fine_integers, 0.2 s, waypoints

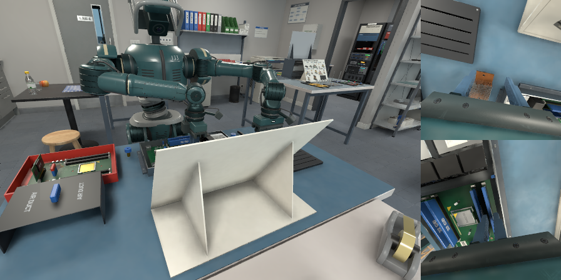R 467 25 56, 0 0 -100, 100 0 0, 13. L 538 289 65, -1 0 -100, 0 -100 0, 63. Base. Camera 1068 -214 419, -80 40 -44, 43 90 5
46654,2504,5634,-22228,-22190,52,1269,53768,28901,6466,31408,-35,-188,6346,0,0,0

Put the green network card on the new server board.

46455,1604,8035,-22163,-22130,-18,1269,51867,29401,7466,31420,-59,69,6346,29,-53,2
